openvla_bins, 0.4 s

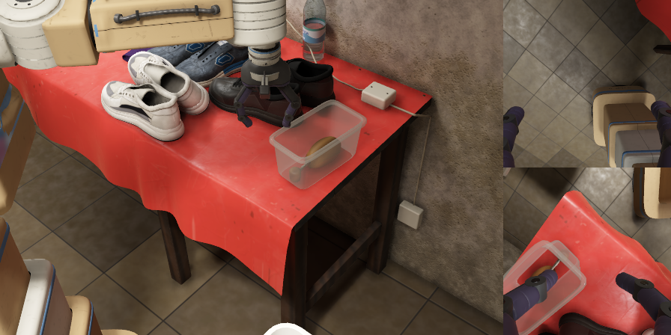R 31 -94 1234, 5 74 67, -100 -1 8, 60, tips 0 -39 146, 0 38 146. L -870 -319 1379, 4 74 67, 100 -7 2, 126, tips 0 75 146, 0 -74 147. Camera 962, -4 -74 -67

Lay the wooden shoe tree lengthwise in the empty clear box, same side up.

done
